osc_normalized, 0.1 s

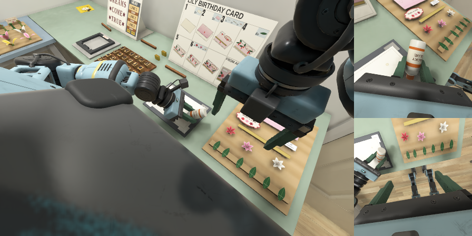R 364 38 232, 0 0 -100, 0 -100 0, 110. L 431 193 34, 43 -61 -66, -82 -57 -1, 33. Base. Head 42 57. Camera 174 47 469, 40 36 -84, 67 -74 0

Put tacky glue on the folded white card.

[0.000, 0.000, 0.000, 0.000, 0.000, 0.000, -1.00, 0.013, 0.028, 0.051, 0.065, -0.051, -0.042, 1.00, 0.000, 0.000, 0.000, 0.000, 0.000]
